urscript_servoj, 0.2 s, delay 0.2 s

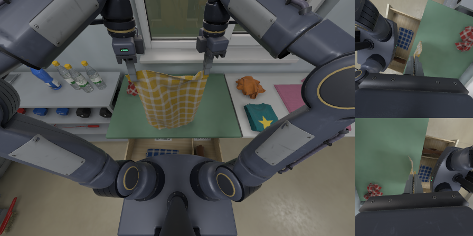R joints -21 22 15 69 -20 106 -72, 417 -108 1183, -9 -2 -100, -96 -25 10, 2. L joints -1 14 41 76 -24 115 -37, 350 145 1212, -12 8 -99, 96 25 -10, 2. Torso joints 484. Base. Head 0 60. Camera 39 1 1481, 50 0 -87, 0 -100 0
servoj([-0.3591, 0.3777, 0.2539, 1.2046, -0.3564, 1.8532, -1.2555]) # right
rq_move(249) # right
servoj([-0.0259, 0.2387, 0.7148, 1.3238, -0.4142, 2.0036, -0.6459]) # left
rq_move(251) # left
set_torso([0.484])
set_base([0.000, 0.000, 0.0000])
set_head([0.0003, 1.0504])

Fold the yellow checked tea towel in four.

servoj([-0.3609, 0.4308, 0.2470, 1.1356, -0.3514, 1.9395, -1.2649]) # right
rq_move(255) # right
servoj([-0.5013, 0.2190, 0.0602, 1.2857, -0.2786, 2.0084, -0.7992]) # left
rq_move(254) # left
